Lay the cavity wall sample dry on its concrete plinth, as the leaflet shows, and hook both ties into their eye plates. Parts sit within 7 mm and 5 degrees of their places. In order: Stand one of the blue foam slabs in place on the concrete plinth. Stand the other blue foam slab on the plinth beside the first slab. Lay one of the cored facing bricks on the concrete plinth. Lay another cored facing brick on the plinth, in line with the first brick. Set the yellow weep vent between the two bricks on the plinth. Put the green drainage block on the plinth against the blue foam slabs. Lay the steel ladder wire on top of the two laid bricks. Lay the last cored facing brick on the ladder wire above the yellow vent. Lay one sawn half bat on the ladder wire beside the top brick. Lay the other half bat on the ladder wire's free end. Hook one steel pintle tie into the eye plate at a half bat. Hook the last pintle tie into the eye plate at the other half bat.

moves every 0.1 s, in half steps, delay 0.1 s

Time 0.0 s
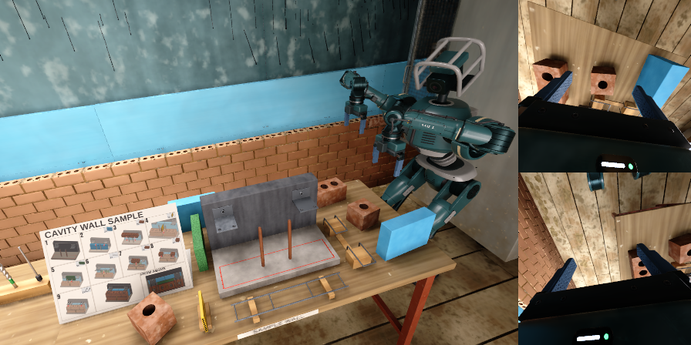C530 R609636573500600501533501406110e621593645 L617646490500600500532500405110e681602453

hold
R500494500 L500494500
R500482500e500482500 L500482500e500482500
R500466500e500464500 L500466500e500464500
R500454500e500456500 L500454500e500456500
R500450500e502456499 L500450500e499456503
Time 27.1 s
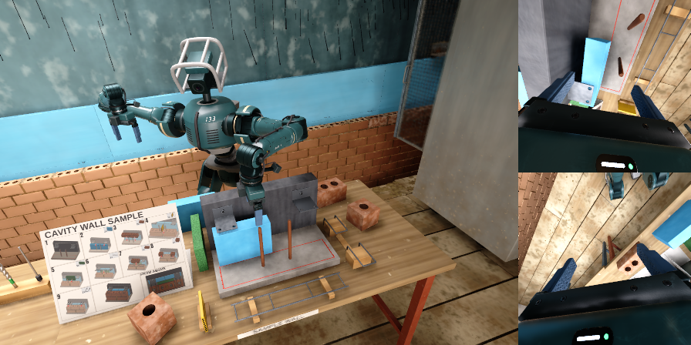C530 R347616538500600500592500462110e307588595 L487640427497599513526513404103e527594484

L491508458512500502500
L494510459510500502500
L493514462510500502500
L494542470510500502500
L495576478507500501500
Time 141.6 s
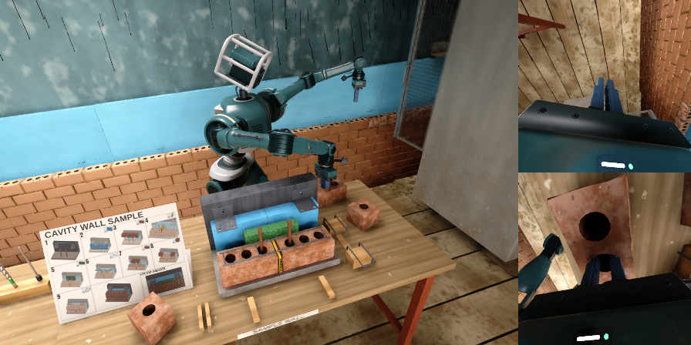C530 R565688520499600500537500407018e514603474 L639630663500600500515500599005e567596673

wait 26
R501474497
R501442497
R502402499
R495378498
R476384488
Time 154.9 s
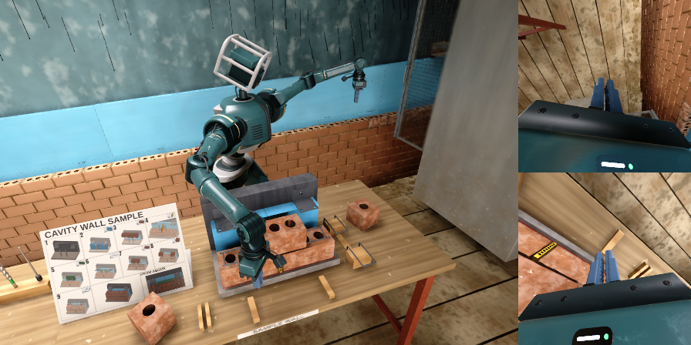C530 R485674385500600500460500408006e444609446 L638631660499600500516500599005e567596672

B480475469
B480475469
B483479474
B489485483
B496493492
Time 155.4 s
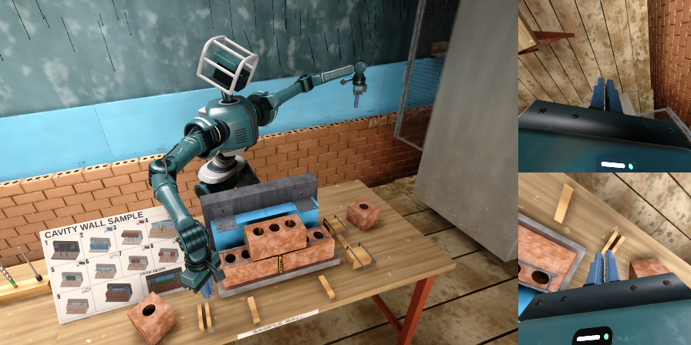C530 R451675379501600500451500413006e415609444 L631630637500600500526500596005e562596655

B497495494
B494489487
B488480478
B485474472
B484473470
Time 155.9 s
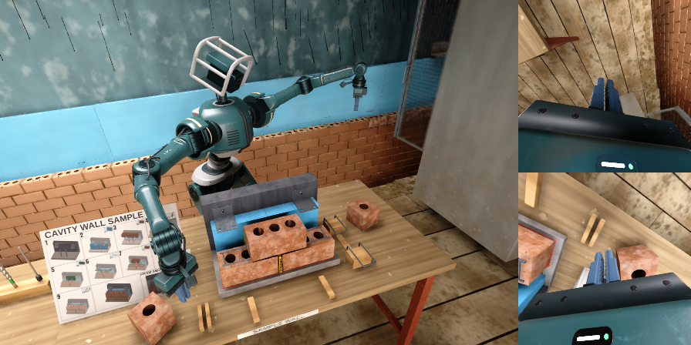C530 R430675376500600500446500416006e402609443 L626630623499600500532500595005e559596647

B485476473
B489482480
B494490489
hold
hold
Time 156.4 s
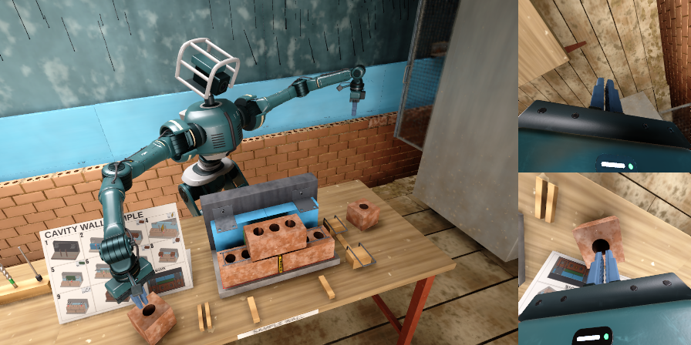C530 R404675374501600500439500421006e378609444 L619630605500600501540500592005e552596632

hold
hold
hold
hold
hold
R503524503
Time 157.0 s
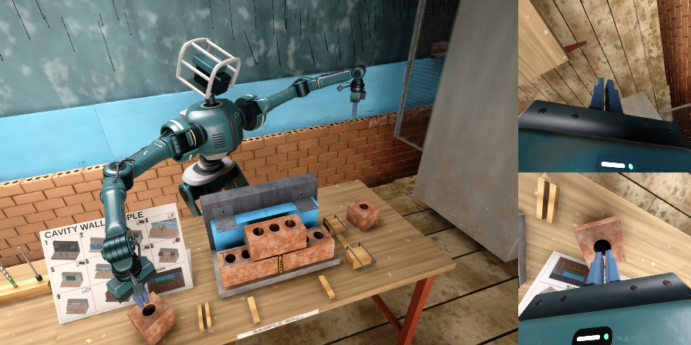C530 R405675374501600500439500420006e378609444 L619630605500600500539500592005e553596633

R506548504
R504556505501498502500
R501550502
R500538500
R500526500500500500524
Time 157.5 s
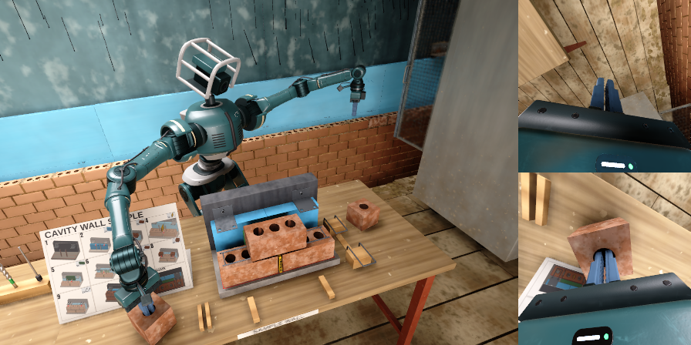C530 R406687375500600500440500420006e380612443 L619630605500600500539500592005e553596633

R500514500
R500508500
hold
hold
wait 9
R503476501
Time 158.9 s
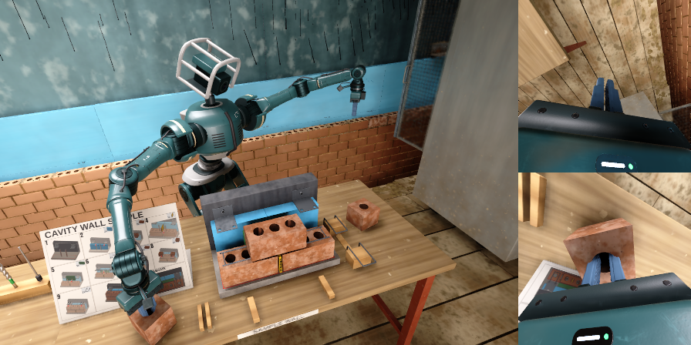C530 R406689375500600500440500420017e381614442 L619630605500600500539500592005e553596633

R509446505500496500500
R533418517497484499500
R556412531497472499500
R567416537499468498500
R568418539499466498500
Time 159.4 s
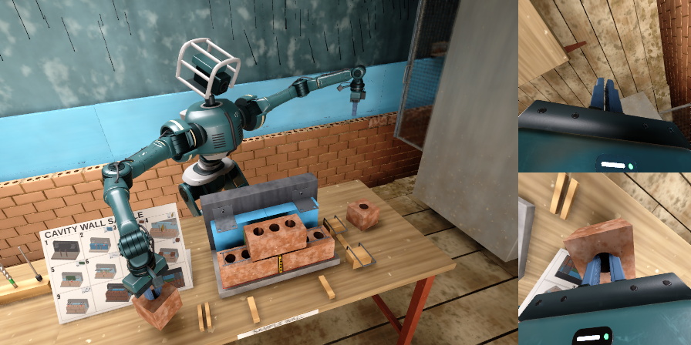C530 R414674380499600500452500412017e377609444 L619630605500600500539500592005e553596633

R571422542499464498500
R575428545499464498500e516470496
R580436547500462500500
R583446550500462500500
R585458554502464499500
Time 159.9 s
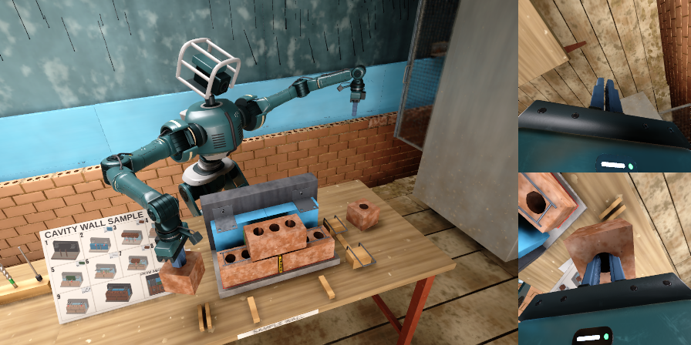C530 R434657392499600500486500401017e379602444 L619630605500600500539500592005e553596633

R587466553499464498500
R589476554499464498500
R587484553500466500500
R570490544500472500500
R551492533500480500500e532486498
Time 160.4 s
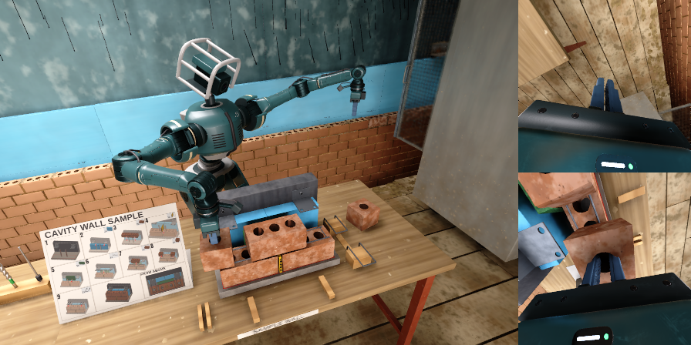C530 R458652406499600500520500402017e391599441 L619630605500600500539500592005e553596633

R527492517
R509492505499498498500
hold
hold
R498490501500500500500
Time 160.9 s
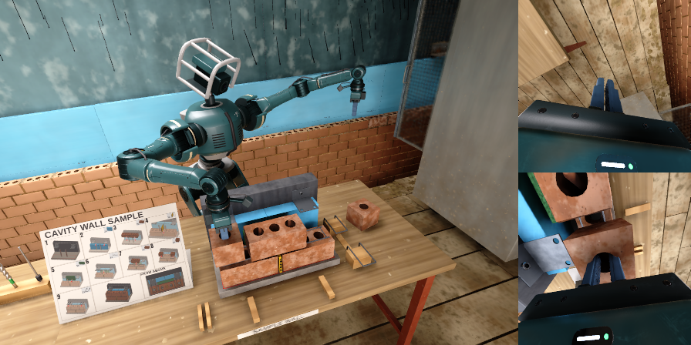C530 R463652409500600500526500403017e395597441 L619630605500600500539500592005e553596633

hold
hold
hold
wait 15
R503502507
R506512515
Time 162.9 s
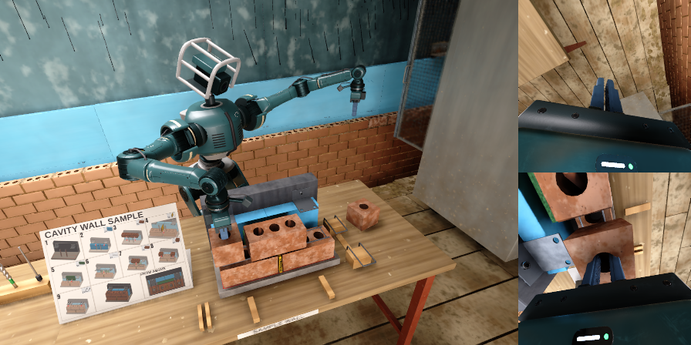C530 R463652409500600500526500403017e395597441 L619630605500600500539500592005e553596633

R508516518
R507516517
R503514512
R501512508
R502510506
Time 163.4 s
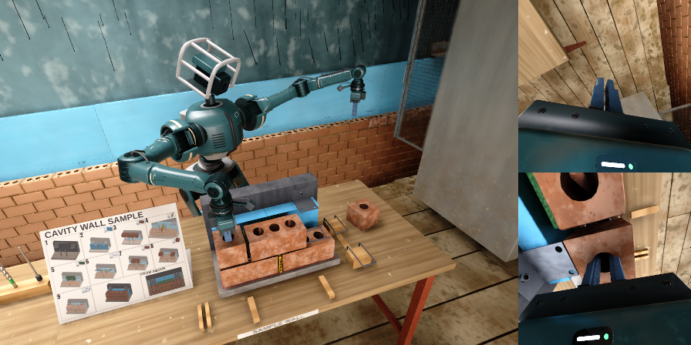C530 R464659412500600500526500403017e395599441 L619630605500600500539500592005e553596633

R502510506
R500504504
hold
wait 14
R499502503502500499492
hold
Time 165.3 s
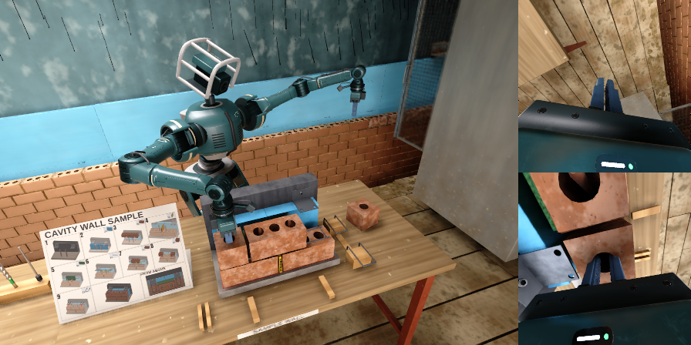C530 R465661413500600499526500403017e395600440 L619630605500600500539500592005e553596633

hold
hold
R498494501 L495510498
R498474501 L486534493
R500454500 L476560488
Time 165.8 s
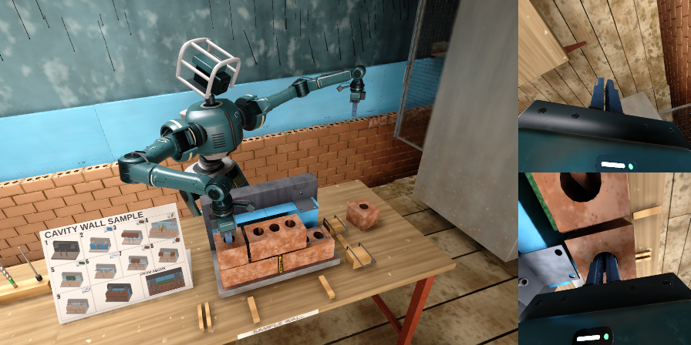C530 R465660413500600500526500403007e395600440 L619631605500600500539500592005e552596633

R500436500500500500503 L465582484
R500422500500500500540 L459594480
R502408499500500500540e509464507 L457598481
R500410500501500502540e513458510 L457598481
R499428498498500501540e509472507 L457596481
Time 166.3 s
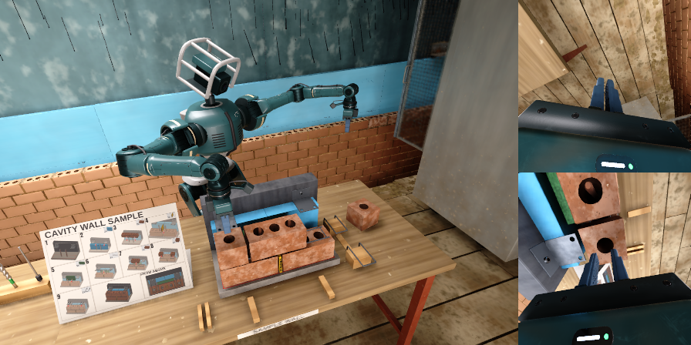C530 R465641413501600500526500403028e396593442 L609654600500600501539500592005e548606643

R500456500500500500540e508484503 L462586481
R500480500500500500540 L470566484499500498500
R500496500500500500540 L481542491
R500500500500500500540 L492518497
R499500498500500500537
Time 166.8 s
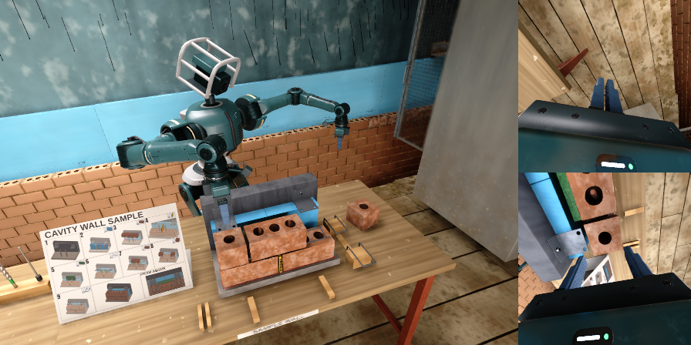C530 R465630413500600500526500404073e397589443 L600674596500600500539500592005e545611647

L500500500
hold
hold
hold
B500500498
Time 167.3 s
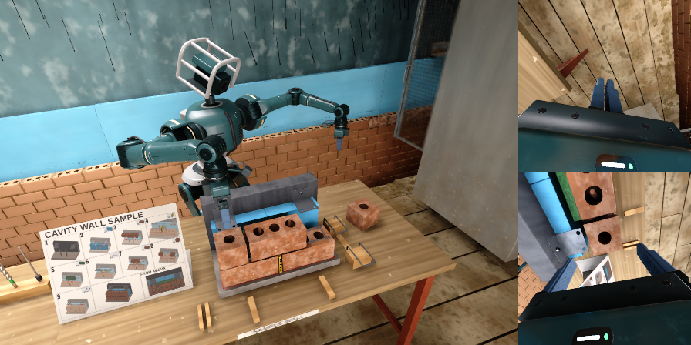C530 R465630413500600500526500404110e397589443 L599675596500600500539500592005e545611647

B501501491
B503503479
B505504466
B507505455
B508506445
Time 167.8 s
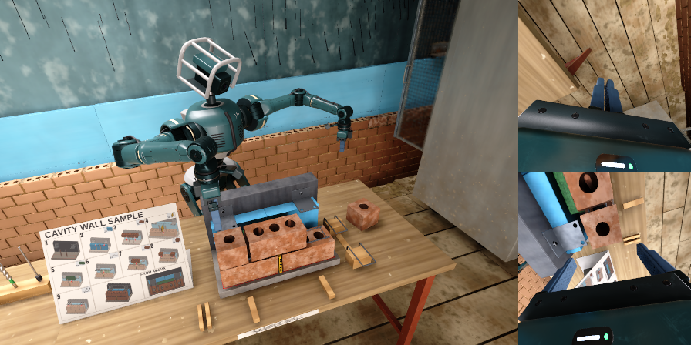C530 R457630412500600500520500402110e391589445 L603675586500600500545500589005e552611641

B509506437
B510507432
B511507428
B511507426
B511507426
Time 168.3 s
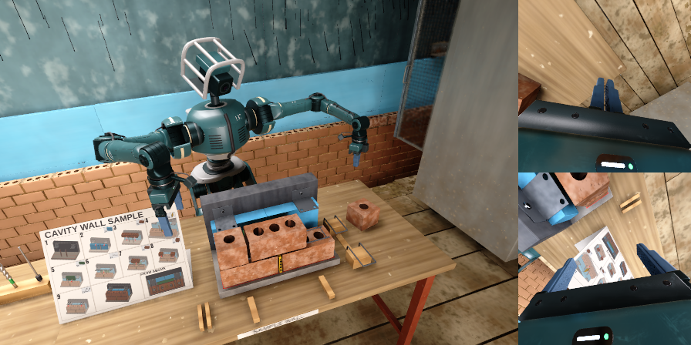C530 R425630410500600500496500400110e369589459 L608675543500600500565500576005e572611608

B511507428
B510507433
B508506440
R501500502 B507505449
B506504460
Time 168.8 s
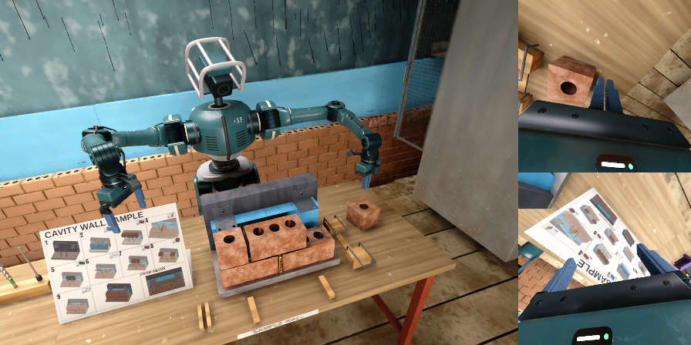C530 R390630417500600500469500405110e350589479 L603675496500600500583500556005e585611569

B504504471
B502502482
hold
hold
hold
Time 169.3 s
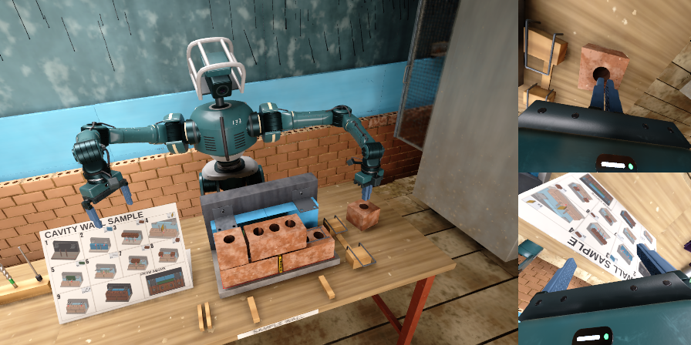C530 R378630422500600500460500408110e344589487 L597675480500600500588500547005e587611554

hold
hold
L496524495500502500500
L492548490
L493556494
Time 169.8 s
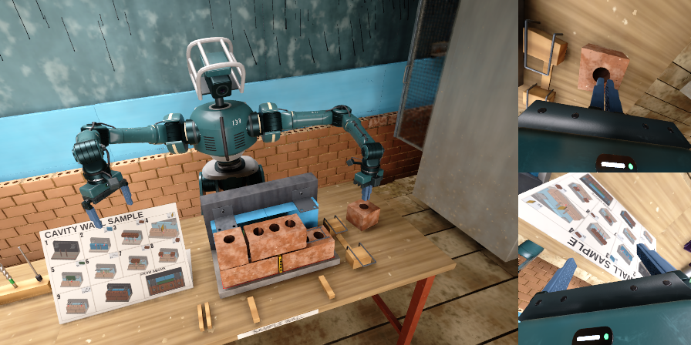C530 R378630422500600500460500408110e344589487 L597677480500600500588500547005e587611554

L497552497
L500540500
L500526500500502500525
L500514500
L500508500500500500500
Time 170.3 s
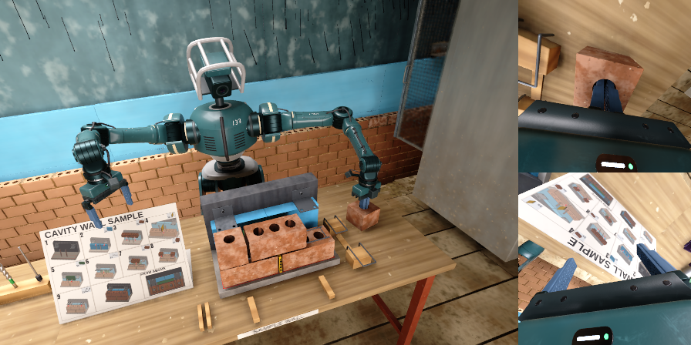C530 R378630422500600500460500408110e344589487 L596689479500600500589500546006e587612550

L500504500
hold
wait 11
L499476498
L496448491
L484426461497502499500
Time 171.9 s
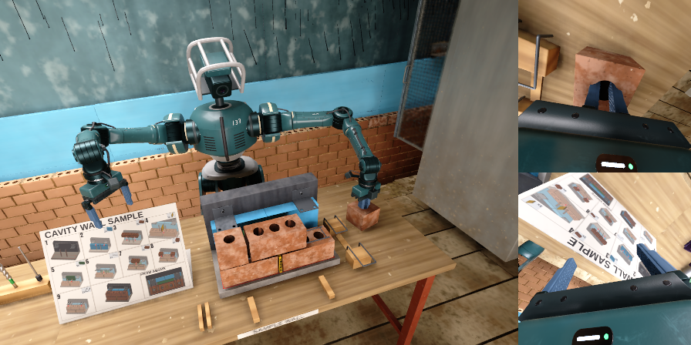C530 R378630422500600500460500408110e344589487 L596690479500600500589500546017e587612550

L471422436497506499500
L466424423498508501500e490466435
L465428421500508500500
L464430424499506498500
L460434425498506501500
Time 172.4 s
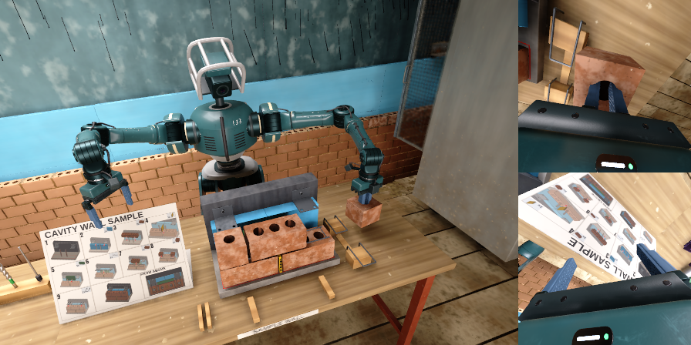C530 R378630422500600500460500408110e344589487 L589671463500600501591500541017e585605537

L455436428498508501500
L445440430499508498500
L435448436499508498500e465470437
L426458442498508501500e464472444
L418466449498508501500e464478450
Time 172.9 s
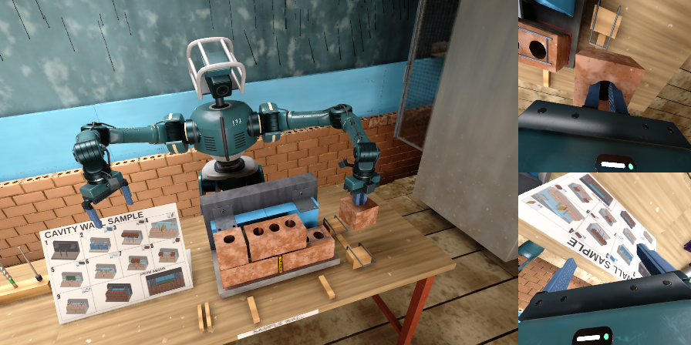C530 R378630422500600500460500408110e344589487 L578657445500600501593500536017e577598519

L411474457499508498500e463480453
L406482466499508498500
L406488472498508501500
L422490480500506500500
L444492486500504500500
